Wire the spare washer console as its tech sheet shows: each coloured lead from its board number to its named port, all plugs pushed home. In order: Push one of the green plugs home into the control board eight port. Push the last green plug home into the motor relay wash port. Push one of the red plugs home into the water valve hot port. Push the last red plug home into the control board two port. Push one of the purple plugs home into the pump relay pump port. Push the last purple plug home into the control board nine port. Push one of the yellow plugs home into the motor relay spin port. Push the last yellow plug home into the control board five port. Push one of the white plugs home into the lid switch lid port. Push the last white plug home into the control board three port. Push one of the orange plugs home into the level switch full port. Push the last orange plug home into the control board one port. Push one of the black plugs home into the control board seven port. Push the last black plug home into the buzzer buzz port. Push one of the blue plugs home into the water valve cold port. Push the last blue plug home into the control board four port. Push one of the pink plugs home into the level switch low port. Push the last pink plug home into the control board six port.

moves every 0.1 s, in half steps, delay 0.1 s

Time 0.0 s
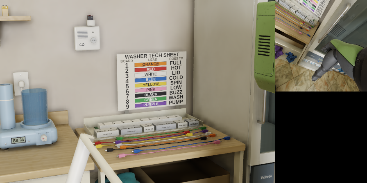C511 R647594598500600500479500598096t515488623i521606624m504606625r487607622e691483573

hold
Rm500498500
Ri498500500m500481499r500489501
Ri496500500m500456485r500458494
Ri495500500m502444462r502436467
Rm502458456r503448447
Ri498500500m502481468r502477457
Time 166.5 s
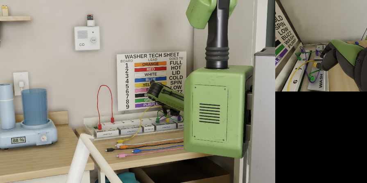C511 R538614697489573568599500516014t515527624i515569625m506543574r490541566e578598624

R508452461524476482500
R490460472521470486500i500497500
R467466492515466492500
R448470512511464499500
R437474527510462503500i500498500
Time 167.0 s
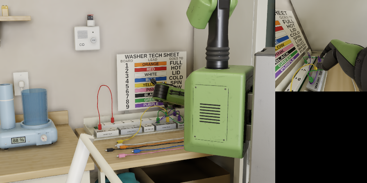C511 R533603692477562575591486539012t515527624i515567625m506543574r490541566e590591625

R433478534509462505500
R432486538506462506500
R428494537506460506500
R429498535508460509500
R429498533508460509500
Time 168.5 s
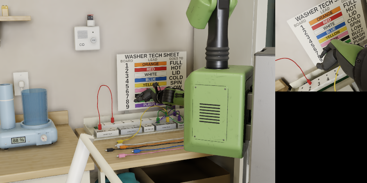C511 R498600707412540527518475595012t515527624i515566625m506543574r490541566e594585627

R519506491500468492500
R514504494498478493500
R507502496499488496500
hold
hold
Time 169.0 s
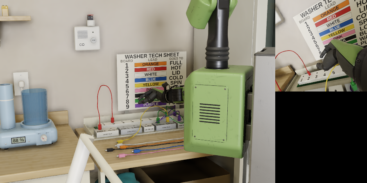C511 R501602705411544511499474597012t515527624i515566625m506543574r490541566e597576628

hold
R500496500
R500488500e500490500
R500482500e500484500
R501486498
hold
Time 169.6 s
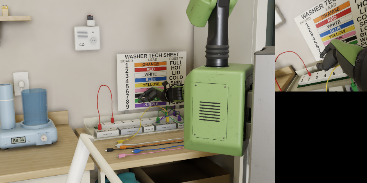C511 R501599706411544511499474597012t515527624i515566625m506543574r490541566e597573628

hold
R500500500
hold
hold
B500500507
B500500522
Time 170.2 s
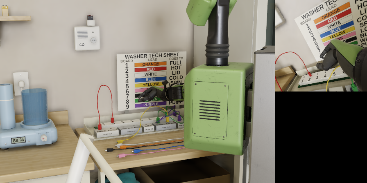C511 R501599705411545511499474597012t515527624i515566625m506543574r490541566e597573628

R497500497 B500500542
B500500555
R495500496 B500500559
B500500552
B500500537
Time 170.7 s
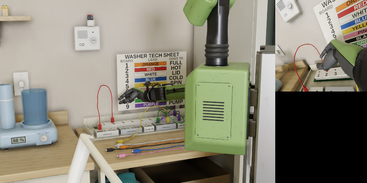C511 R469599692411545497484474595012t515527624i515566625m506543574r490541566e575573632

B500500517
R504500502
hold
hold
R500498500
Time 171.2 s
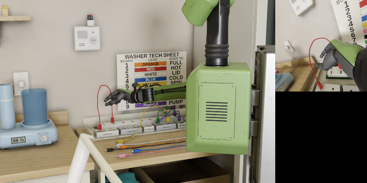C511 R460599688411544493479474594012t515527624i515566625m506543574r490541566e571573633

hold
hold
hold
R501500494497492501500
R502500488497484501500
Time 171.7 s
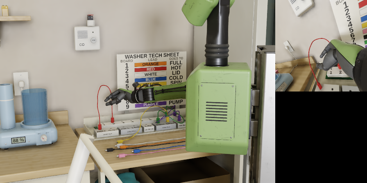C511 R461599688411544491478475594012t515527624i515566625m506543574r490541566e571572633

R508498482495474502500
R513498475490466501500
R518496471490462501500
R523496467490460501500
R526494464488462500500
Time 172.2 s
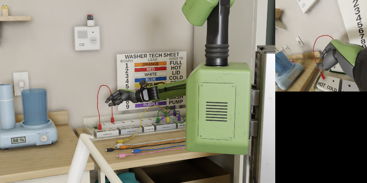C511 R464598680417541463452481585012t515527624i515566625m506543574r490541566e571568634

R534504459487462499500
R541524454485464499500
R549548449480468498500
R551570448479476497500
R550582450481482497500
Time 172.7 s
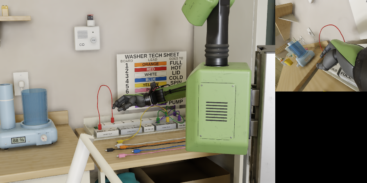C511 R476607668432534435429493570012t515527624i515566625m506543574r490541566e573571633

R543588455491490491500
R532584463502496483500
R518568476515498476500
R506550489523500474500
R500532496521500478500
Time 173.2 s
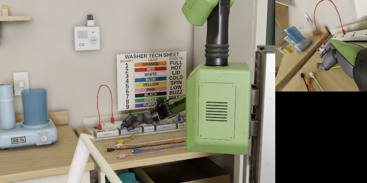C511 R483626660441546434426501567012t515527624i515566625m506543574r490541566e576572632

R499522497517500482500
R498510499
hold
R500500500
hold
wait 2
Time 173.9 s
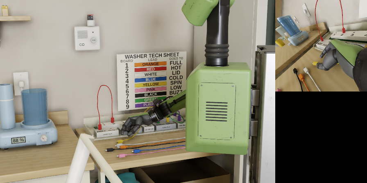C511 R483630660445556438426502567012t515527624i515566625m506543574r490541566e575568633

hold
R493504492502502501500
R484512484504504500500
R479518477514502492500
R475520475521500482500
R480518478522500480500
R485514485519500483500
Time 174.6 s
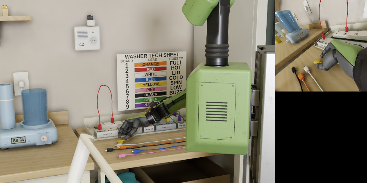C511 R479634655449566445427500568012t515527624i515566625m506543574r490541566e573564634

R493510492514500487500
R496508495509500491500
hold
Rt499501500i500499500
Rt500508498i501492498m500500499r500500499
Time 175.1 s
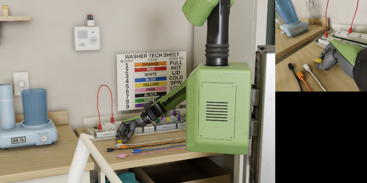C511 R478636654454575452427500569012t516527624i515566625m506543574r490541566e571560635

Rt500514496i502486496m501500497r500500497
Rt500515496i502485496
Rt500509498i501491498m500500497r500500497
Rt499502500i500499500m500500497r500500497
Rt499498500i500501500m500500497
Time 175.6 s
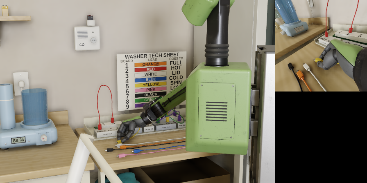C511 R478636654454575452427500569001t516535623i516558624m507543570r490541562e571560634

Rm500500497r500500497
Rr500501498
Rt500501500i500499500m500501499
R500500500
R500496500497498501500
R499492502494498503500
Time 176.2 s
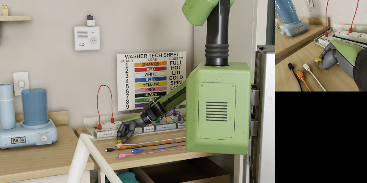C511 R478636654454574451427500569003t516533623i516560624m507544567r490542559e571560634

R499482502488498509500
R498470504483496514500
R496450507478494520500
R491432513479492522500
R479418522491492520500
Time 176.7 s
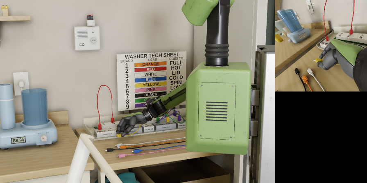C511 R476625655448559439424500565003t516533623i516560624m507544567r490542559e573563634

R468408533509494516500
R460404540522498514500
R460408544532502513500
R465420547534506512500
R470434547537508511500
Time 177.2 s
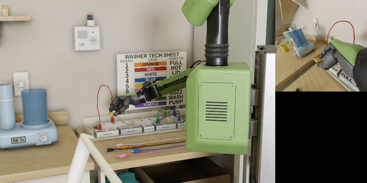C511 R467603666441563450424479562003t516533623i516560624m507544567r490542559e569556635

R477452547535512510500i500498499
R482466545535514510500t500502500
R488476543535516508500t500503500i500497499
R490484543536518506500t500502500i500498500
R492490544536520506500t500501500i500499500
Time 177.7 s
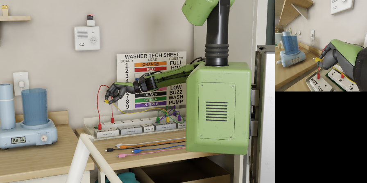C511 R462594679432570479434454560003t516534623i516559624m507544567r490542559e569555635

R496494541534520505500t500502500i500498500
R498496540533520502500t499501500
R501498539534522500500t500502500
R502498538532522499500t500503499i501497499
R501498535533522498500i500496499
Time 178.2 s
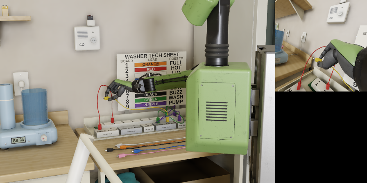C511 R462593691430570513446436554003t516533624i516559625m507544567r490542559e570564634

R500498534532524495500i500497499
R499498531531524494500i500497499
R500500530528524490500
R498500529527526488500
R499500527527526485500
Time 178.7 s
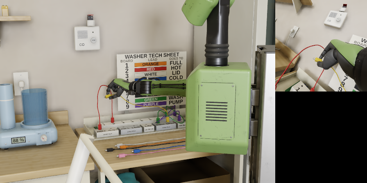C511 R463593701441567546452426547002t516534624i516559624m507544567r490542559e567577632

R498500524524526481500
R499500522520526477500
R502500522517526473500
R506500522514524471500
R513500523510524469500i500498500
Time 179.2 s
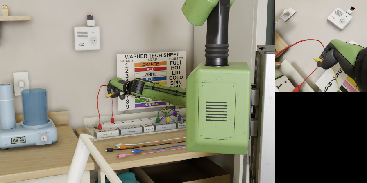C511 R464593707468567567446429546002t516534624i516559624m507544567r490542559e557587629

R519500524507522467500
R526500523502522467500
R531504522499522465500i501497499
R537504520496520466500
R541506520494518465500
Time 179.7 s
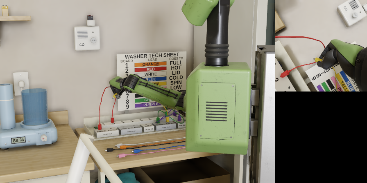C511 R472594713503571570437446556002t516534623i516559625m507544567r490542559e548589628

R547506519494516465500i500497499
R551508519491516466500t500504499
R555506516490516465500t500503499
R554508514487514465500t500504499i500496499
R554514514485510465500t500506499i501495499m500500499
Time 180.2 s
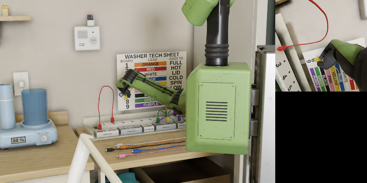C511 R486597718534571562433472569002t515534623i516559625m507544567r490542559e543587628

R554522514484508464500t500503500i500497500
R553532511484506466500i500497499
R541560509487502474500t500503499i500496499m500500501
R525586505491498484500t501504499i501495499
R512588500496496491500
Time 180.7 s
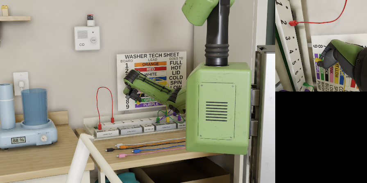C511 R498609720553567552431498573002t515534624i516559625m507544567r490542559e541587628

R505566498497496496500
R503534499
hold
hold
hold
